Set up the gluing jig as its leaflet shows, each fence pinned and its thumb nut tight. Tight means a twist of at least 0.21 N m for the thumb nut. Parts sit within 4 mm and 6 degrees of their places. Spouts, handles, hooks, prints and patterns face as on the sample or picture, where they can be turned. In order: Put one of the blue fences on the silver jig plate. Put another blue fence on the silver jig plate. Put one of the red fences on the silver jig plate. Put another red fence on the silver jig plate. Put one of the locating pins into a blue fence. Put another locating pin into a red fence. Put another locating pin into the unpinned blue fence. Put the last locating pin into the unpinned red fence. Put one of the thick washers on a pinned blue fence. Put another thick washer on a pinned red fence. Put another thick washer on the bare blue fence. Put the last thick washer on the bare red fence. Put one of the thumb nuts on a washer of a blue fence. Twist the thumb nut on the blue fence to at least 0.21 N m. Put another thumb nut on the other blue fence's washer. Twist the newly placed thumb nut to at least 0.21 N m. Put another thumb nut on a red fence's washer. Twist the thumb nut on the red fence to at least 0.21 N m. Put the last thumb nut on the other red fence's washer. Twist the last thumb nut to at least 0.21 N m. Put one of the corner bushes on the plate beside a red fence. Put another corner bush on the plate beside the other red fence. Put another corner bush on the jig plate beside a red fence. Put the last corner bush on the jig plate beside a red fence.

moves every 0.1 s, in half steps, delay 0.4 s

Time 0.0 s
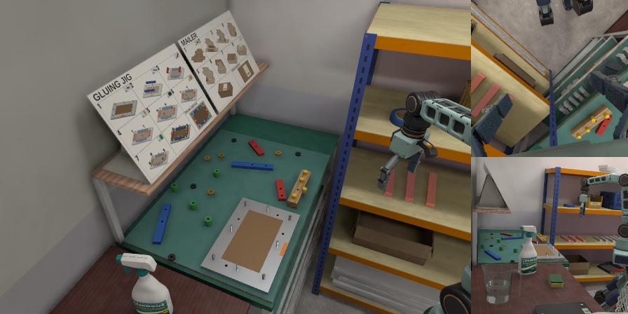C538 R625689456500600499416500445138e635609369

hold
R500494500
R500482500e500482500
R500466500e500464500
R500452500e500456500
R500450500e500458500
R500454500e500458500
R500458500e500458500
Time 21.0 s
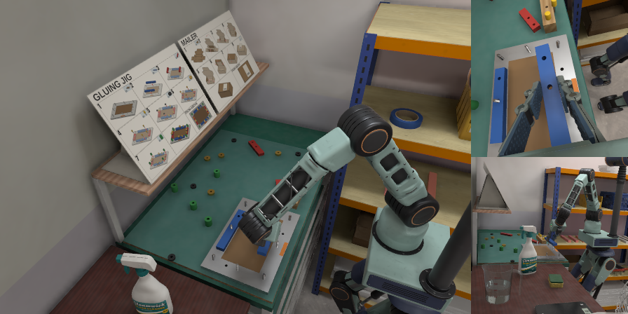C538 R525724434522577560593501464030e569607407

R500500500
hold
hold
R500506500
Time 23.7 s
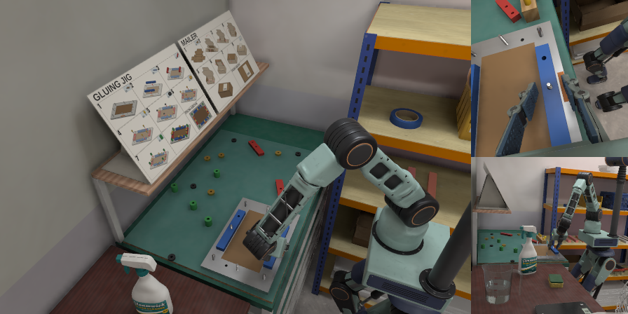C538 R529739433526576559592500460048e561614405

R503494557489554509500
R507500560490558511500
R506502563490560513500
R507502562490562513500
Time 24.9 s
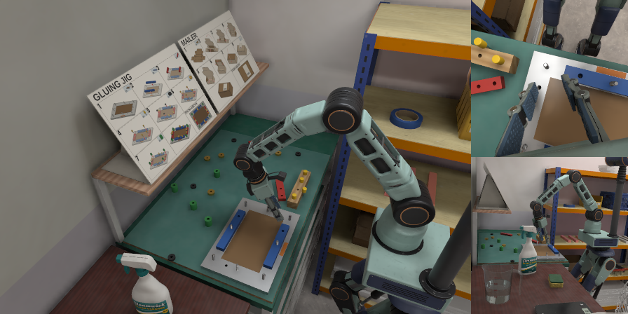C538 R533732465540592500502499400048e565610435

R517502575513582516500
R517502575517584514500
R514502572518582512500
R512504569519578509500
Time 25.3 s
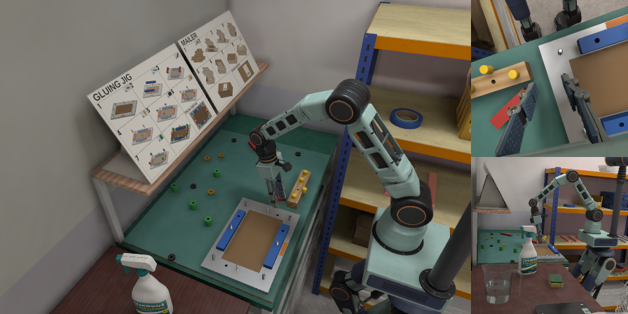C538 R536733482522597486447500415048e569609443

R510508563518570505500
R509512546514552503500
R504516529509534500500
R501512513506518499500
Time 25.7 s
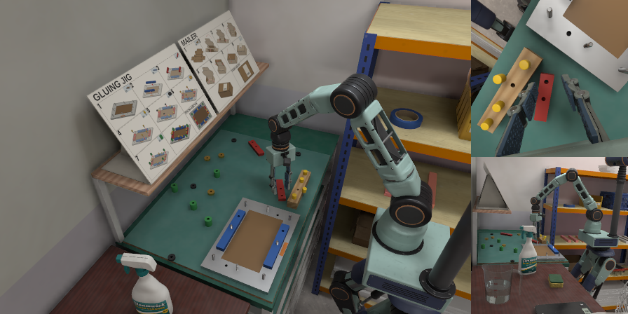C538 R539733498504600491407500464048e574607447

hold
hold
hold
R500520500
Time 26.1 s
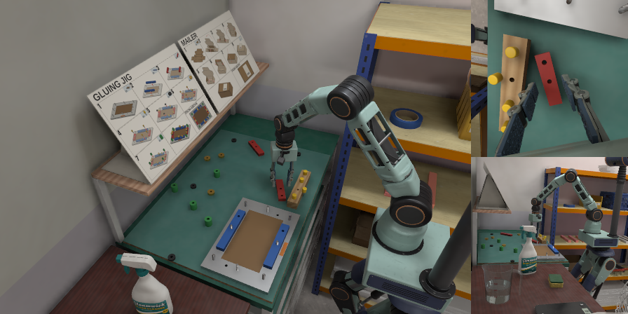C538 R541736507500600499400500499048e572609448

R502538499
R500542500
R500530500
R500518500
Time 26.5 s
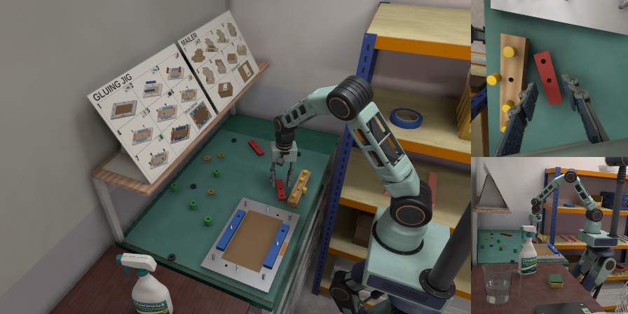C538 R540736507500600500400500499048e572609448

hold
hold
hold
R500500500501500502460
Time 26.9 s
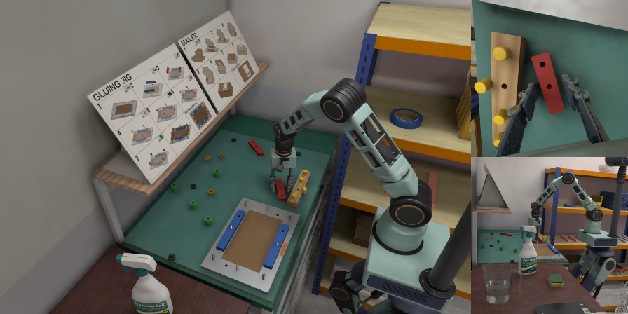C538 R541744507501600500400501499048e569612450

R500500500501500502460
R500498500500500500460
R500500500500500500461
hold
hold
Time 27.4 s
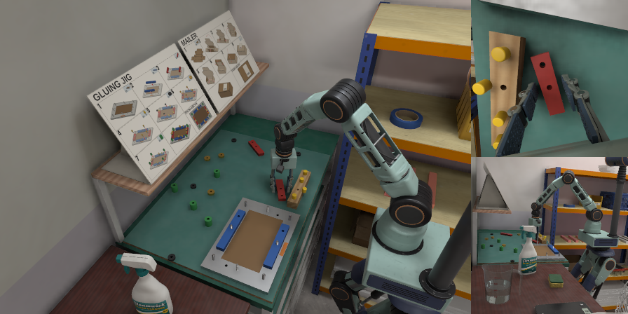C538 R541744507500600500400500499044e568612451

R500500500
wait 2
R499482498500498500500
R498464494500494500500
R490448476500478500500
R479442457499458498500
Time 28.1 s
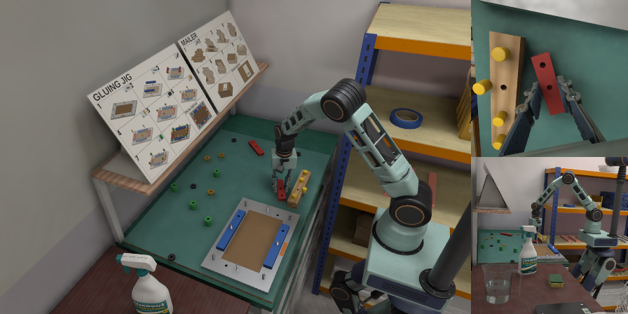C538 R541744507500600500400500499030e569612451

R468450437499438498500
R463468429500428500500
R460482424500422500500
R461488421500422500500
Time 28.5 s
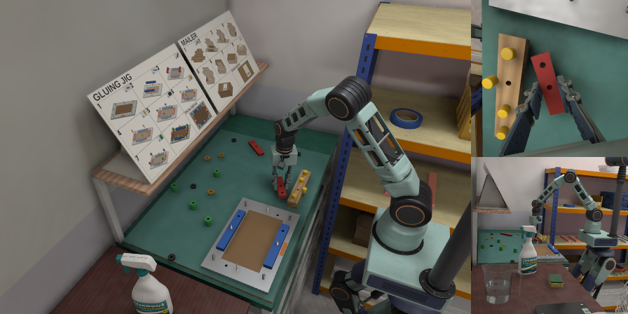C538 R540738505499600500400500492030e572608447

R464492426500428500500
R468498436498436501500
R476504454498452501500
R486510473499472498500
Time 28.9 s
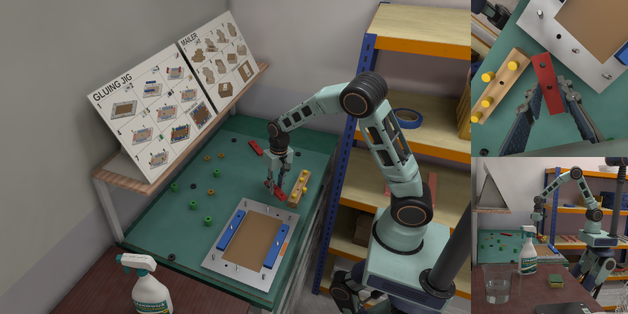C538 R532730490500600500418500443030e578603440

R493508488500488500500
R497502497498496501500
hold
hold
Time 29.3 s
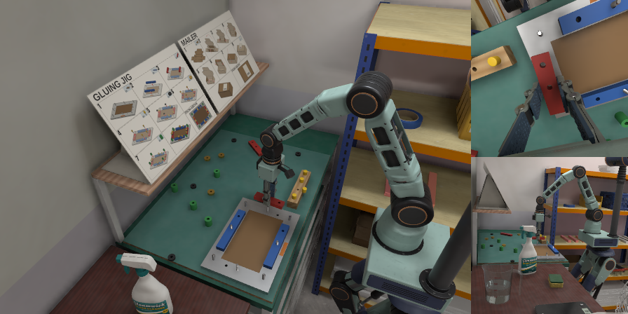C538 R526729477500600500453500412030e579601437

R502508499
R502514499
R503518501
R501520502
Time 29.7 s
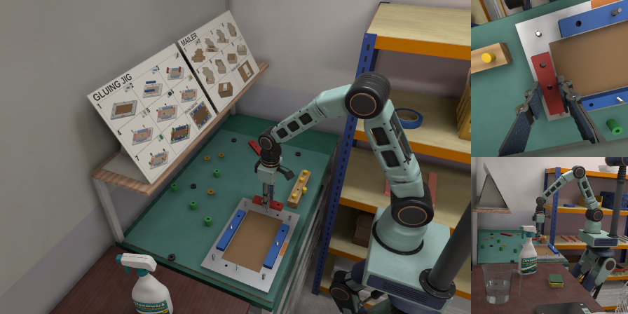C538 R525730475500600499458499409030e579601437

R500526500
R500532500502500499500e478512499
R500530500
R499522498
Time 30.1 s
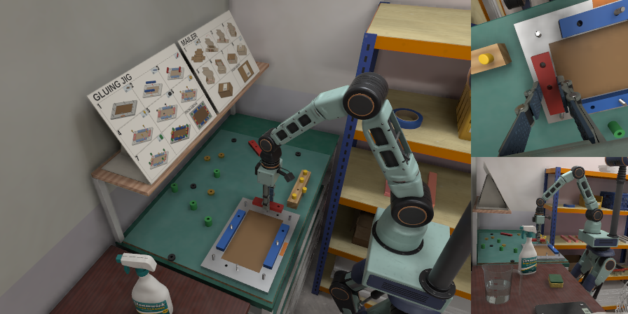C538 R525733475500600499458499409030e577602438

R500510500
hold
R500502500
hold
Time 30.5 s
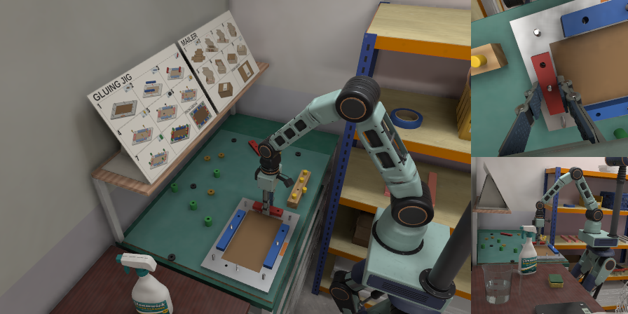C538 R525739475500600500458500409030e573605439

R500502500500500500518
hold
hold
hold
hold
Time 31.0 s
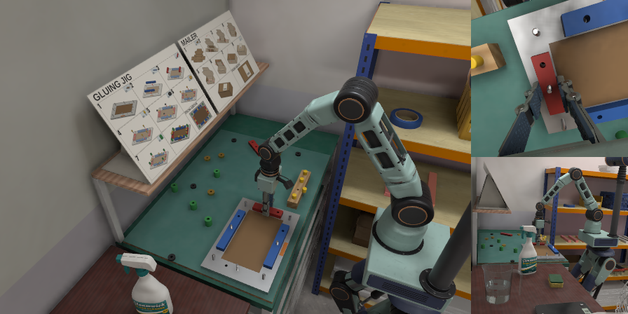C538 R525740475500600500458500409030e573605439

hold
R500480500
R500460504500502500500
R500444526501506502500
R499444553502510504500
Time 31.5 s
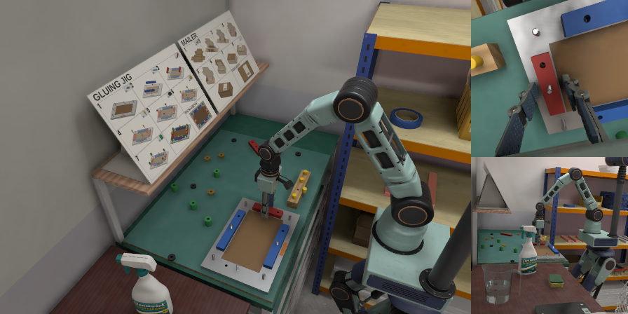C538 R525741475500600500458500409048e572605439

R496456582502516506500
R495476600503520507500
R495494609505522507500
R496502611505522507500
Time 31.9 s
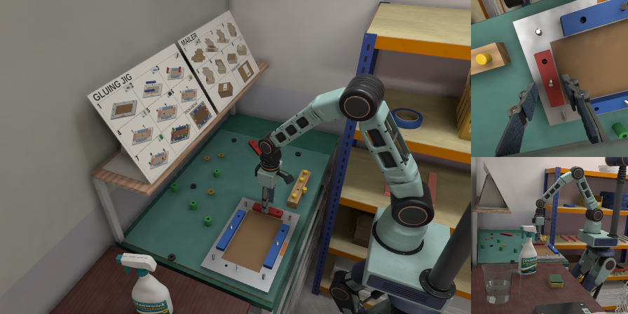C538 R525733477500600500456500410048e576603438

R495506613505522507500
R496508615508522508500
R495508613508522508500
R493508614508522508500
